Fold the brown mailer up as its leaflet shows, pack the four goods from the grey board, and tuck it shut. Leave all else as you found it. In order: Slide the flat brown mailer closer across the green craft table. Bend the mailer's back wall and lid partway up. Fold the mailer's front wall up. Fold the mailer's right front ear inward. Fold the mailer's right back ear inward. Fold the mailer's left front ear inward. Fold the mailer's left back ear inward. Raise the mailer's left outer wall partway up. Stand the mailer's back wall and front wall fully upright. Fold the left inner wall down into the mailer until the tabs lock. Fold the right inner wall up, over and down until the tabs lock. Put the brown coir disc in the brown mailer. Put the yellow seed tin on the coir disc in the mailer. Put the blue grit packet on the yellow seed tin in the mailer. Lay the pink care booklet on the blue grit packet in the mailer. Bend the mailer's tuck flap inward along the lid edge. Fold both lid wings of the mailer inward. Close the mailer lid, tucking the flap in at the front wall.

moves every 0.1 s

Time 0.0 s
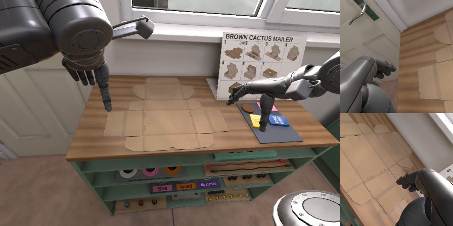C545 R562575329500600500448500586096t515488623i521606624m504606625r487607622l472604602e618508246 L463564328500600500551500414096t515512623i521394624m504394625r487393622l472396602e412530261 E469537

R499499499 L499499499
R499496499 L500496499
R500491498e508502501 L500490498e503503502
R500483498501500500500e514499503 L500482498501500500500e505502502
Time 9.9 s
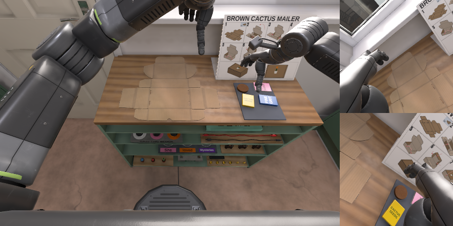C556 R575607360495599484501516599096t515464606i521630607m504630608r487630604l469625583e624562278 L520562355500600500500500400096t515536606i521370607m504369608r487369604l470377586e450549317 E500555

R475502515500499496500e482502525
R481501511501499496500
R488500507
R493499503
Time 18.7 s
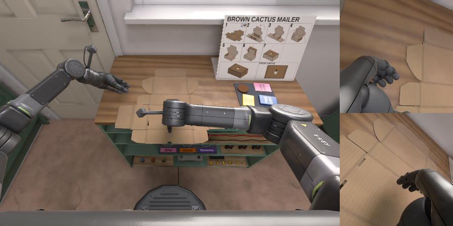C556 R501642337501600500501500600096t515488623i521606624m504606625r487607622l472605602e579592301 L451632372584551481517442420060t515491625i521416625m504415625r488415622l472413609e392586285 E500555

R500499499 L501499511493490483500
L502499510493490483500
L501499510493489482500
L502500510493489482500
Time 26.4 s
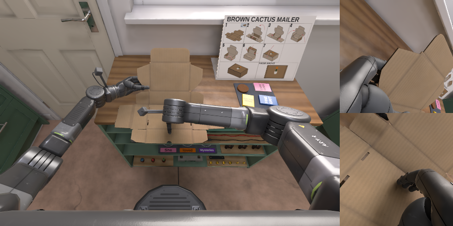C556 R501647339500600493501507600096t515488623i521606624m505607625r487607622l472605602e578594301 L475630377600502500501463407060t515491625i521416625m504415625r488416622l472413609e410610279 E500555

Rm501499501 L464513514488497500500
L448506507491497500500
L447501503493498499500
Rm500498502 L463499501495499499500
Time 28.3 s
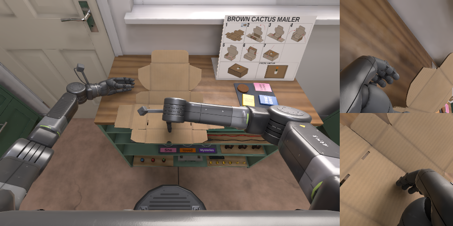C556 R501646337500600491500509600084t515501625i521600625m504600626r488599622l472601604e579593301 L454633379600504499501453412060t515491625i521416625m504415625r487415622l472413609e405605280 E500555

R504480494503500500500t500512500i500491500m500489500r500489500 L493490481512513507500
R504484492507500500500t500504500i500489500m500489500r500489500 L495490483514514508500
R504487490510500501500t500502500i500497500m500498500r500495500l500497501 L498491484514514508500
R505490490511500501500t501512500i500495501m500497500r500496500l500493503e507499498 L499491485514514508500e493492503
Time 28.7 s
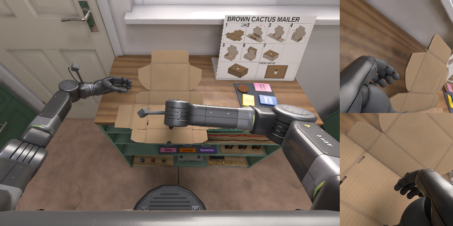C556 R502640335500600501500499600067t515509624i521590626m504590625r488588622l473596606e581592301 L452630372597516483489469406060t515491625i521416625m504415625r487415622l472413609e402603280 E500555

R506492489511500500500t500501500i500499500m500498500r500499500l499504498 L501491484513514508500
R507493488510500500500i500496500m500495500r500497500l500505498 L503490484514515508500
R507495487510500500500m500495500l500501500 L505491484514515508500
R508497486510500500500i500496500l500498501 L506491485514514508500
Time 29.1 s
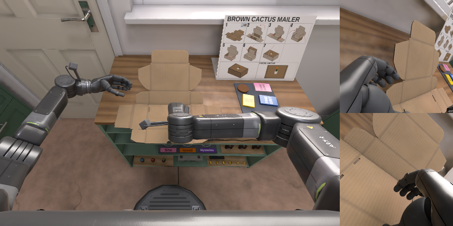C556 R504637331500599515500485599061t515510624i521587626m504585625r488586622l472598606e584593299 L452627366590531469473484405060t515491625i521416625m504415625r487415622l472413609e400601280 E500555

R508498487511500500500t501512499i500496500l500493503 L507491485513514508500
R507498487511500500500t500499500i500499500l500499500 L509491485513514508500
R507499487510500500500t500497500l500494502 L511491485514515508500
R507499486510501500500l499497501 L512491486514514508500
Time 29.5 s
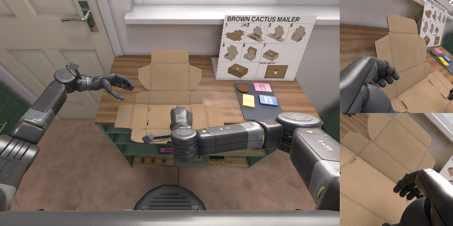C556 R507637327500596528500472596059t515510624i521585626m504584625r488585622l473589609e586595297 L455625360579546460456497410060t515491625i521416625m504415625r487415622l472413609e398599281 E500555

R508499486510501500500t500498500l499499500e502504496 L513491486514514508500
R508499486511500500500l500501500 L514491487514514508500
R508499487511500499500 L515493488514515509500
R507500486511500500500 L516493488513515508500
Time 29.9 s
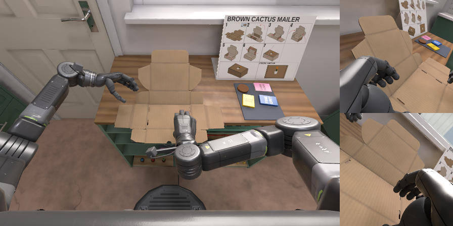C556 R510637323500591542501458591060t515509624i521585626m504584625r488585622l473588610e587597295 L460623355565562456440507421060t515491625i521416625m504415625r487415622l472413609e398597282 E500555

R507499486510500500500i500499500l499502499 L517494489513514508500
R507499487510500500500 L518494490513514508500
R507499487510500500500e504512487 L519495491514514508500
R507500486511500500500l500501499e505517481 L520497492514514508500
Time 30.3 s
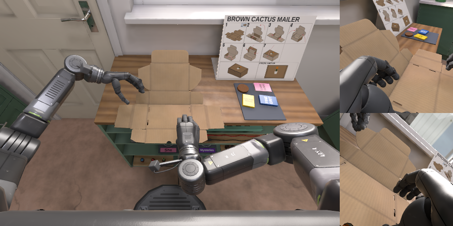C556 R512636318500584554501446584060t515509624i521584626m504584625r488585622l473586610e588600292 L466622352550576458425513435060t515491625i521416625m504415625r487415622l472413609e399596284 E500555

R508500486511500500500e507518478 L520498492514514508500
R508500486511500500500e507517477 L521498493514514508500
R508501487510500500500e507516476 L520498494514514508500
R507502487510500500500l499502499e507516476 L520499496513514508500
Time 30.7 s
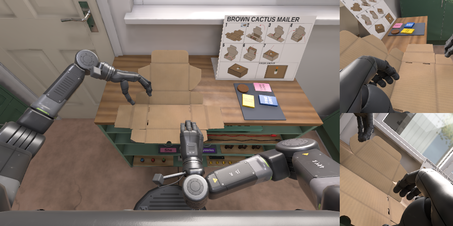C556 R515636314500576565501435576060t515509624i521584626m504584625r488585622l473584611e591607283 L472622350534588465413515453060t515491625i521416625m504415625r487415622l472413609e402595288 E500555

R507503487511500500500l499503499e507515475 L520500496513514508500
R506504487511500500500l499503499e506515474 L520500497514514508500
R505505488511500500500e505514474 L520501496514515508500
R503508489511500500500e503513475 L520502496514515508500
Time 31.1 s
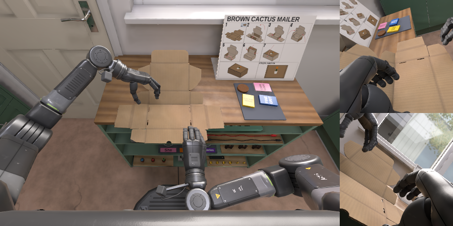C556 R517637310500566575501425566060t515509624i521584626m504584625r488585622l473583611e593612273 L479623349518596477404512473060t515491625i521416625m504415625r487415622l472413609e406593292 E500555

R502510491511500500500e501513475 L519504496514514508500
R500512494510500500500e498512476 L518506497514514508500
R498513496510500500500e496512478 L517508496513514508500
R497513499511500500500e493512481 L517513496512513507500
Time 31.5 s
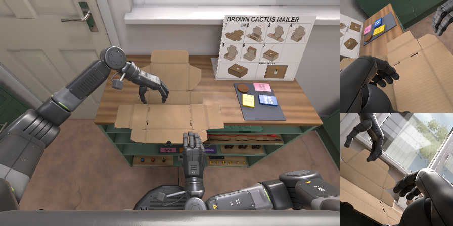C556 R516642308500555584501416555060t515509624i521584626m504584625r488585622l473583611e593617265 L485626349505600492400504493060t515491625i521416625m504415625r487415622l472413609e410593296 E500555

R496514501511500500500e491511485 L517523497510510506500
R496514507508500500500e490509489 L515534498507507504500
R495514514504500500500e491506494 L509543499
R496512522 L503545499
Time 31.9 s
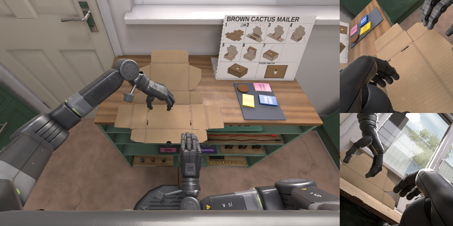C556 R515647312501547588501412547060t515509624i521584626m504584625r488585622l473583611e589621260 L490640348499600500400499501060t515491625i521416625m504415625r487415622l472413609e414596296 E500555

R497507527 L500537499
R499503525 L500527499
R500501514 L500518500501500500500
R500495504498500500500 L500513500
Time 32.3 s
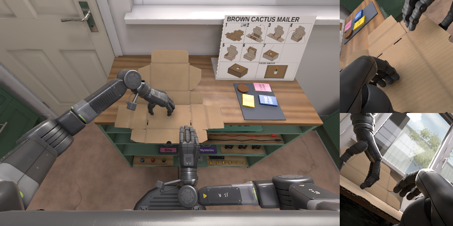C556 R514649319501547588501412547060t515509624i521584626m504584625r488585622l473583611e588621263 L490648349500600501400500501060t515492625i521417625m504416625r487415622l472413609e416600294 E500555

R500483499494500500500 L499512499t500497500i500501500m500501500
R501475502488500500500 Lt500492500i500503500m500501500
R501474508482500500500e513490509 Lt500487499i500505500m500502500
R500476513479500500500e510489513 Lt500488499i500504500
